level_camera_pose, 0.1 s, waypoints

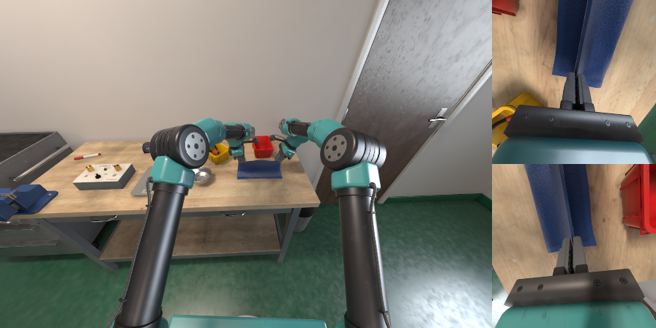R 178 544 714, -44 90 8, -2 -10 100, 3. L -22 549 711, 24 97 9, 1 9 -100, 3. Camera 1512, 0 63 78, 100 0 0
R544636428456590508498490600003 L495637428524597509501509400003

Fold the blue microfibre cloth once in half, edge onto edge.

R544645437456590504498494600005 L494647437524597506501506400005
